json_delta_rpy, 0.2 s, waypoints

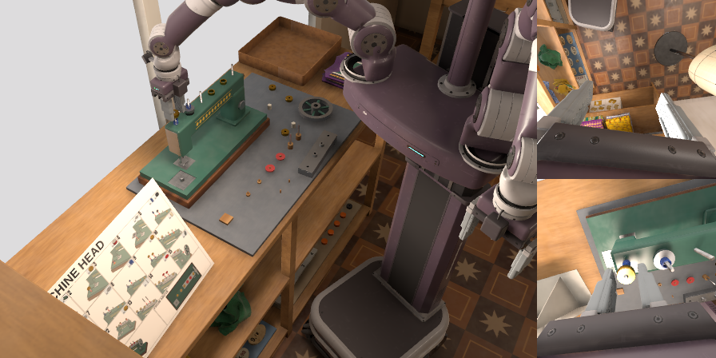R 458 -500 265, 1 -1 -100, -95 -31 0, 33. L 294 359 432, 0 0 -100, 0 100 0, 94. Base. Camera 946 574 1230, -41 -54 -73, -79 61 -1

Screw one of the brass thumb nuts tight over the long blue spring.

{"right": {"position": {"x": 0.1, "y": 0.0, "z": 0.1}, "rotation": {"roll": 0.0, "pitch": 0.0, "yaw": -0.1}, "grip": 0.11}, "left": {"position": {"x": 0.0, "y": -0.1, "z": 0.0}}}
